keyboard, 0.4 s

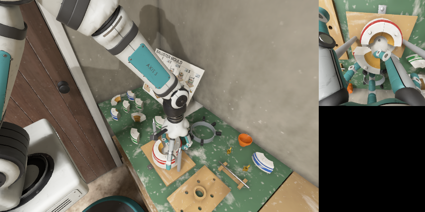R 38 537 377, 3 100 0, 29 -1 96, 158, tips 0 -119 127, 19 -7 150, 69 95 129, -19 28 146, -32 -11 147. Base. Camera 645, -4 66 75, 100 6 0

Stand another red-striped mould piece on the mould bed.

> f2 s1 k1 e1
